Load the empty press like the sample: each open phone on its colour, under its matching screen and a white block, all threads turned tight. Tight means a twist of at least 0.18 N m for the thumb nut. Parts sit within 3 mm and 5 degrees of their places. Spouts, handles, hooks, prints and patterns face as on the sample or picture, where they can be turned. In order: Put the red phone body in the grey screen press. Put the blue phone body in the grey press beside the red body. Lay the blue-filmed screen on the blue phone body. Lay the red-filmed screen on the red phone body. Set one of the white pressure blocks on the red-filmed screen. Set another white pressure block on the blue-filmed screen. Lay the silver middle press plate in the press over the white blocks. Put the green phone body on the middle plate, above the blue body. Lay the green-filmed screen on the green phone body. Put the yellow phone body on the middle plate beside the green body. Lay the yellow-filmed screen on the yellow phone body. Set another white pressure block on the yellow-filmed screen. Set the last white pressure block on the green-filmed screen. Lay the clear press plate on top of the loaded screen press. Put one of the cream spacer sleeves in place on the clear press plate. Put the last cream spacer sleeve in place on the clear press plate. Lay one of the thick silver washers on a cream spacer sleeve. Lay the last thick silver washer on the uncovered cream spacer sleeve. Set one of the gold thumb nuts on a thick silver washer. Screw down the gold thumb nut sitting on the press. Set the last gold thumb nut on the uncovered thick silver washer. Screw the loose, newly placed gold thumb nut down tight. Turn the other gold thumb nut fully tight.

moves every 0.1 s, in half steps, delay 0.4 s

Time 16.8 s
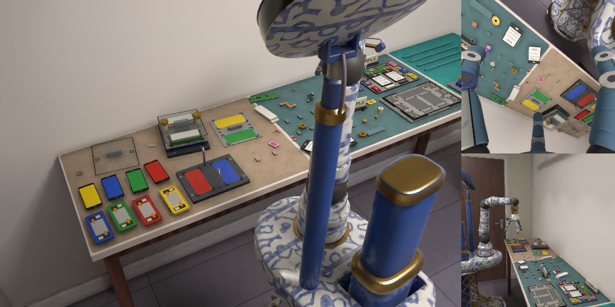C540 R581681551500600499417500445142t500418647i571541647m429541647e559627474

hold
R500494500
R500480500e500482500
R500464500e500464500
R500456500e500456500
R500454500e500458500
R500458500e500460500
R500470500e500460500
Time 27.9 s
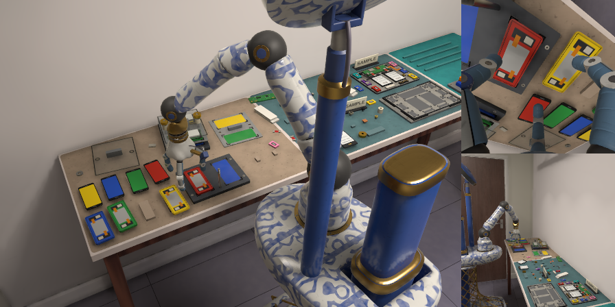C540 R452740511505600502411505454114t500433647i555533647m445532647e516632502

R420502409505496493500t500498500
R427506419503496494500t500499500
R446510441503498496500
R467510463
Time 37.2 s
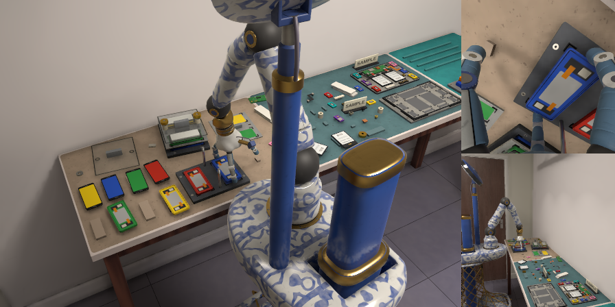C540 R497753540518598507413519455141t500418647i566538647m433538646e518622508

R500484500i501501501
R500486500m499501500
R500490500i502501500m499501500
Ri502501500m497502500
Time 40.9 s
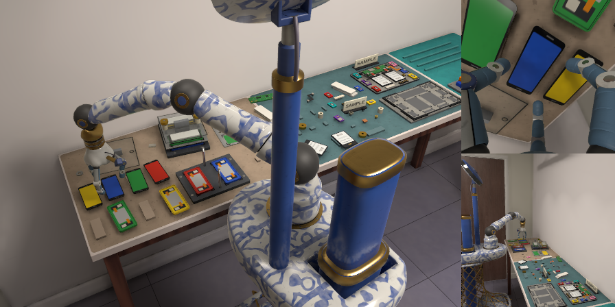C540 R391750520502600500410501456084t500450646i543525647m456525647e467664507

R499522498499498503500
R499530498
R502532499500500500500
R500526500
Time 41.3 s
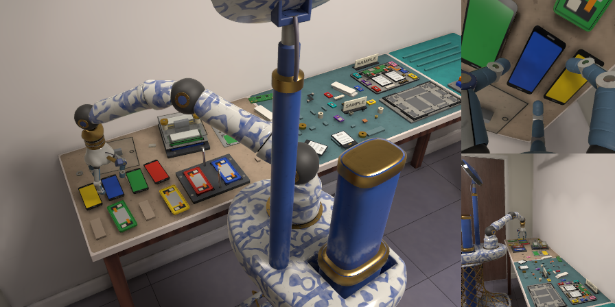C540 R392751520501600500410501457084t500450646i543525647m456525647e468664507

R500516500
R500508500
hold
hold
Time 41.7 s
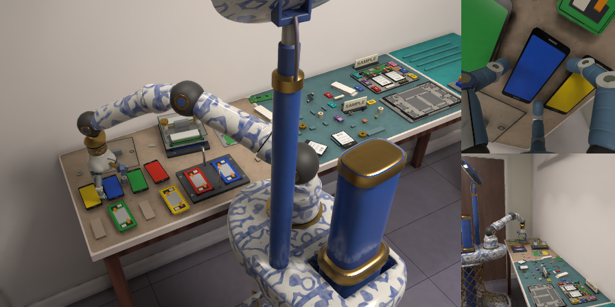C540 R391757520500600500410500456084t500450646i543525647m456525647e467667508

Rt500503501i498499500m502499500
Rt500508501i493496500m507496500
Rt500504500i497498500m503498500
Rt500504499i494497499m506497499
Rt500506499i492495499m508496499
Ri491495499
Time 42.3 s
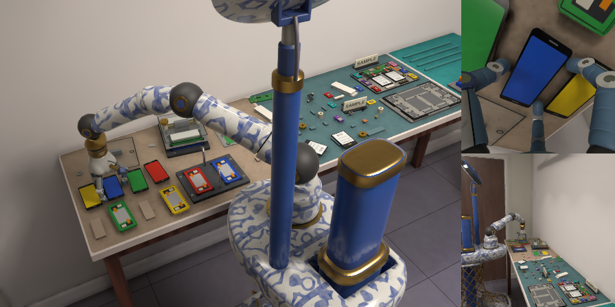C540 R391758520500600500410500456083t500451647i543525647m457525647e466667508

Rt500507499m507496499
R502492499t500507499m506495499
R502482499e506492506
R503462501500504500500i495495499m505495499
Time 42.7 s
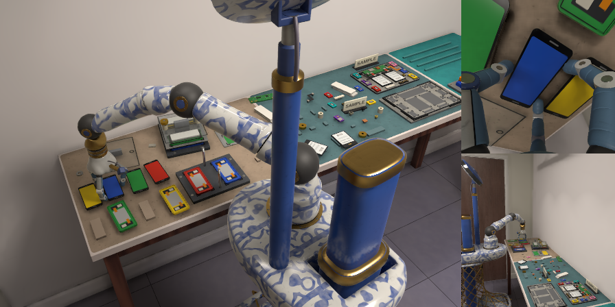C540 R391759520500600500410500456072t500456646i538522646m463522646e466667508

R511442503500510500500
R532426505500528500500
R555418509500548500500
R572426512499564498500
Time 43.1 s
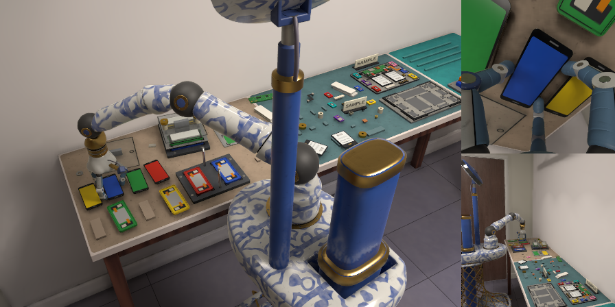C540 R392756520500600500410500456070t500456647i537522647m464522646e468665508

R583442515499574498500
R583458515499576498500
R585468516499576498500
R585476516499576498500
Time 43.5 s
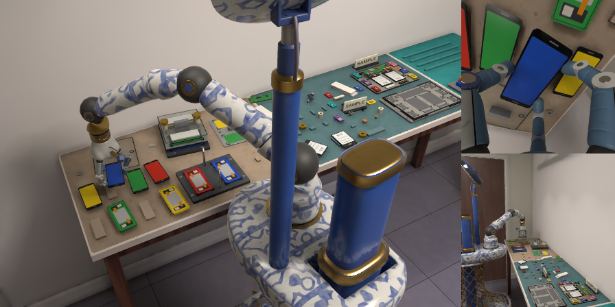C540 R400740522500600500402500482070t500456647i537522647m464522646e478648507

R587480515497576499500
R585484516497576499500i495494499m504494499
R585488516499576498500
R584492514499576498500
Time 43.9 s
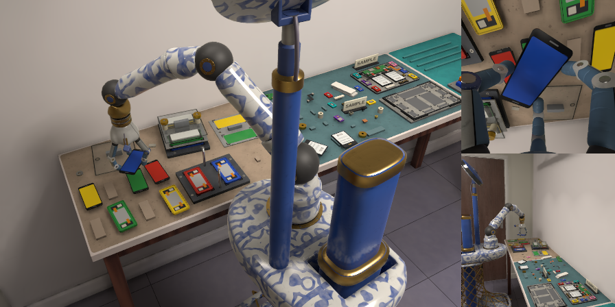C540 R419731525500600500408500539070t500456647i537522647m464522646e491633503

R584494514499578498500
R585496516499578498500
R585500516499576498500
R585504516499574498500
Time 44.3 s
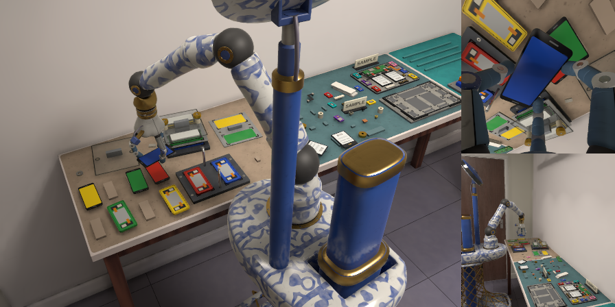C540 R438728528499600500445500583070t500456647i537521647m463521646e503624498

R584506517499574498500
R583508515499576498500i496494499m504495499
R584512514499576498500
R584518514499576498500
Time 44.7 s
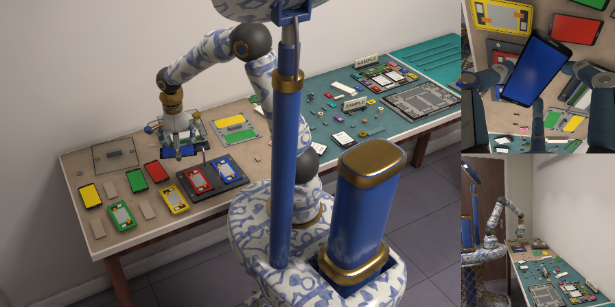C540 R457728531499600500502500600070t500456647i537521647m463521646e513619493

R582524513501572497500
R575532512501566497500
R563542512499556498500
R538556507499534498500
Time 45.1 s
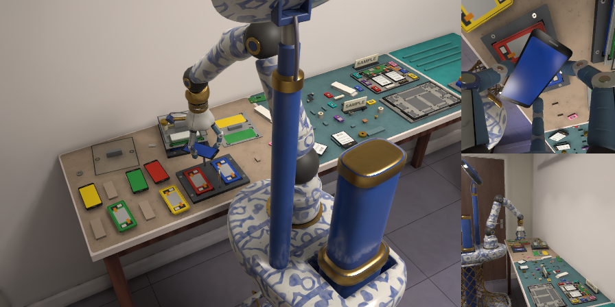C540 R475731535499600499557501582070t500456647i537521647m463521646e520616490

R514566501
R503556501502502499500
R502538499
R502518499
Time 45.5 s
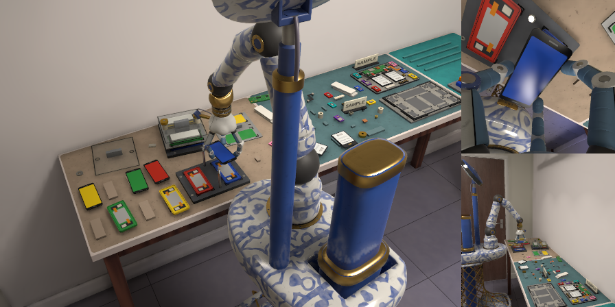C540 R490739537500600499588501547070t500456647i537521647m463521646e519617493

hold
hold
hold
R502506499
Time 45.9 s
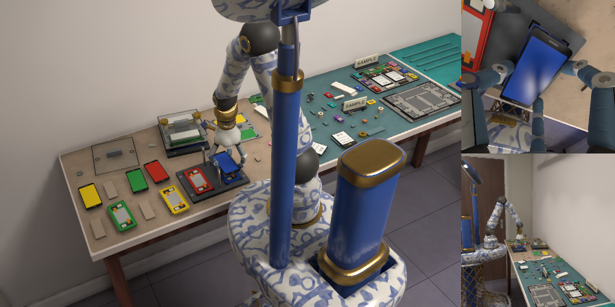C540 R491750537501600499589500545070t500456647i537521647m463521646e514620499

R502514499
R502516499
R502512499
R500506500
hold
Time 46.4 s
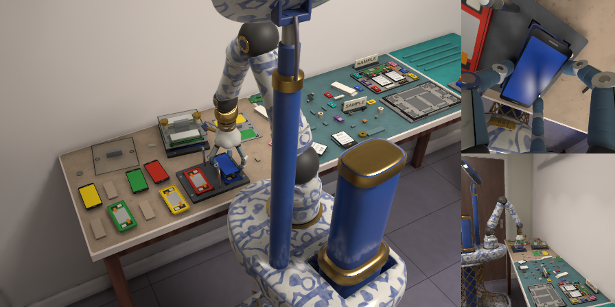C540 R492752537500600500589500545070t500456647i537521647m463521646e513621500

hold
hold
Rt500504500i498497500m502497500
Rt500499500i499500500m501500500
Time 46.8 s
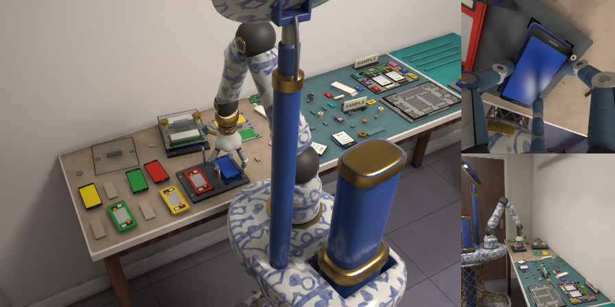C540 R492754537500600500589500545070t500456647i537521647m463521646e512621501

Ri501501500m499501500
Rt500499500i502501500m498501500
Rt500498500
Rt500497500i503501500m497501500
Rt500497500i503501500m497501500
Rt500499500i503502500m496502500
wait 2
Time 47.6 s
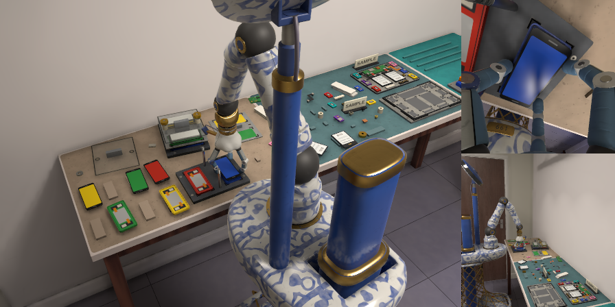C540 R492754537500600500589500545076t500452647i539522647m461522647e512621501

R499500498
R495500496
R492500498
R489500501
R490500503
hold
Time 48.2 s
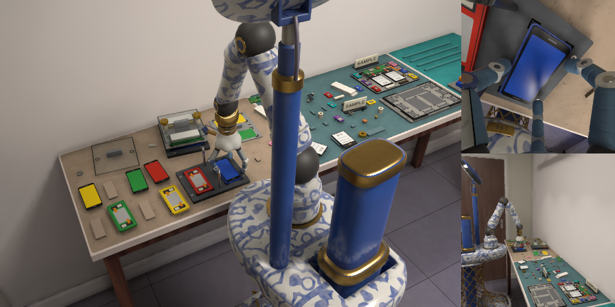C540 R491754537500600500589500545081t500451647i542524647m458524647e512621501

R501498502i501499500
R506498503m501499500
R506498503i501499500
hold
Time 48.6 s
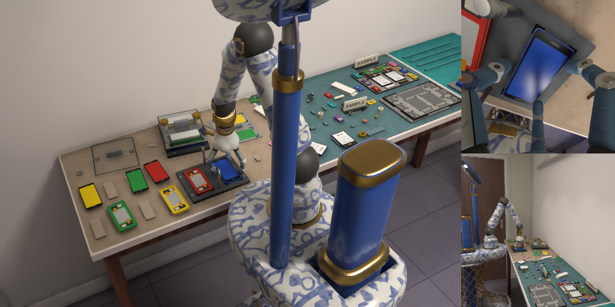C540 R490754537501600500589500545083t500451647i541526647m457525647e511622501

hold
R500492500t500497500i503502500m498502500
R498482501498500501500t500492500i507505500m493504500
R484466500499500503500t500486500i512507500m488507500
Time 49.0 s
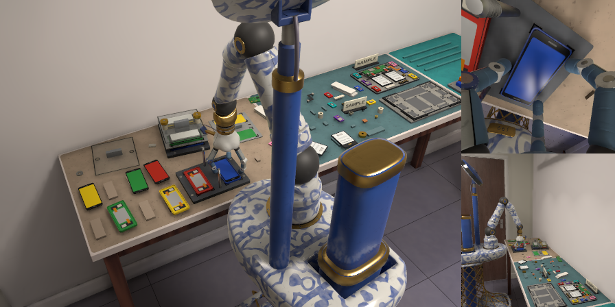C540 R490754537500600500589500545082t500451647i542524647m457524647e511622501

R463452499499500503500t500483500i515509500m485509500
R431452498497498504500t500483500i516509500m484509500
R401460496497498506500t500485500i516509500m484509500
R386474495495498507500t500488499
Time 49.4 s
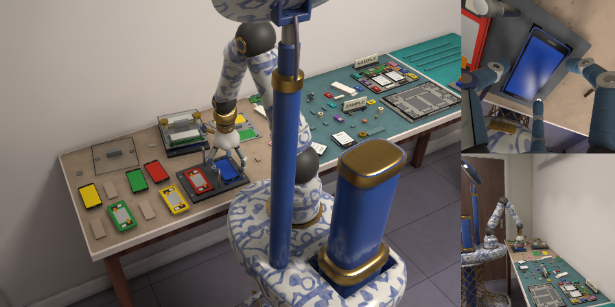C540 R490751537500600499589501545091t500446647i546527647m454527647e514620498

R380484496496496509500t500492499
R377494495496496509500
R379502494496498509500
R382510495496498509500
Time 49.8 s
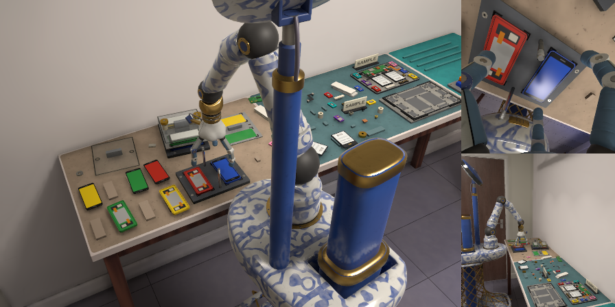C540 R473741537496600498589504546135t500426647i566538647m434538647e510620496

R382518495497498511500
R392528497497498511500
R408536497496498509500
R438536499
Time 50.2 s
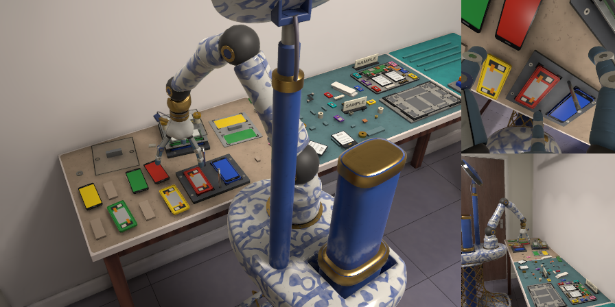C540 R446740536491599494587511548142t500420646i569540647m431540647e497628500

R470532500
R491516500
hold
hold
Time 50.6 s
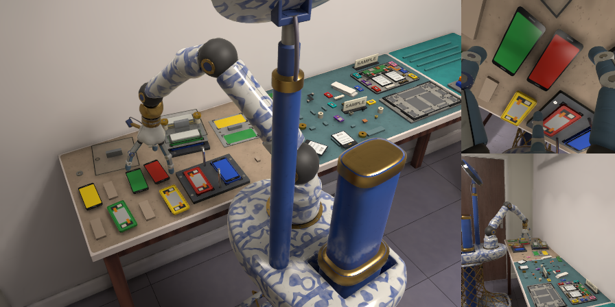C540 R423747535486599491586517549142t500420646i569540647m431540647e486638504

R502500499
R502502499
R500510500501498502500
R500518500
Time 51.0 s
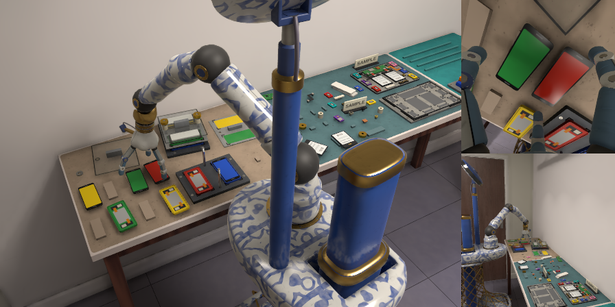C540 R421750535485599491586517549142t500420646i569540647m431540647e485639505

R499524498
R499526498
R502524499
R502518499
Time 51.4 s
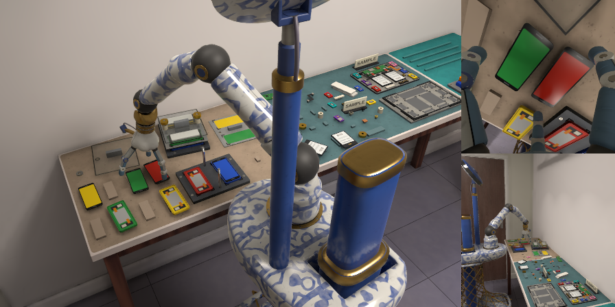C540 R421751535485598491585518549142t500420646i569540647m431540647e484640505

R500508500
hold
hold
Ri497498499m503499499
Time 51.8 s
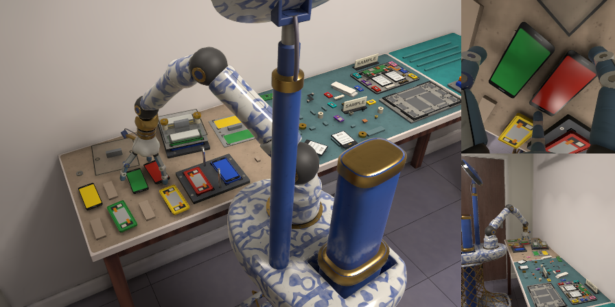C540 R421757534485598491585518549142t500420646i569540647m431540647e482642506

Rm502499499
Ri496498500
Ri497498500
Rm501500499
Ri496498500
Ri496498500
Ri495498500
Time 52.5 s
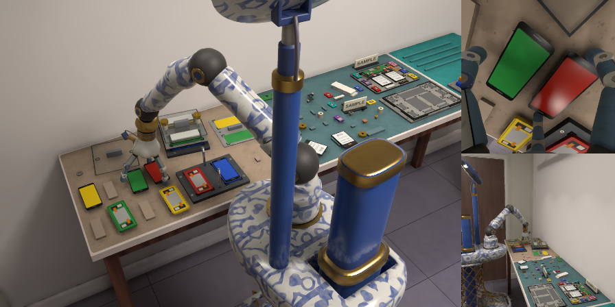C540 R421757534485598491585518549140t500420646i565538646m433539646e482643506

Rm502499499
Ri496500501
Ri498501502
Ri499502502
